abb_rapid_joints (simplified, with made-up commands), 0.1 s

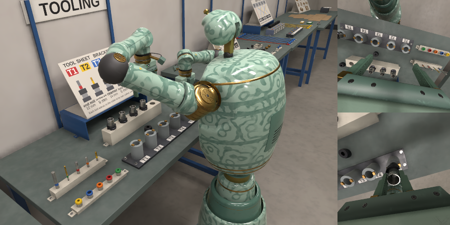R joints 86 37 -73 128 -140 130 48, 374 -125 972, 0 0 -100, -10 -100 0, 31. L joints 145 48 -107 122 160 -109 105, 366 191 1136, 0 0 -100, 0 100 0, 110. Torso joints 291. Base. Camera -358 976 1602, 53 -69 -48, -80 -59 -4
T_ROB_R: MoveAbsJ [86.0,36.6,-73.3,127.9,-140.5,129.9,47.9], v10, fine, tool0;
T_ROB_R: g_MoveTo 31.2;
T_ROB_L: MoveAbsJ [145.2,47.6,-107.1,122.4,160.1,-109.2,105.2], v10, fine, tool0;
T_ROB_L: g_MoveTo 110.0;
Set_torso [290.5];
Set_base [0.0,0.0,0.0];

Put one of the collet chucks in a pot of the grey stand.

T_ROB_R: MoveAbsJ [84.7,36.9,-74.0,128.0,-141.5,128.6,48.1], v60, fine, tool0;
T_ROB_R: g_MoveTo 21.2;
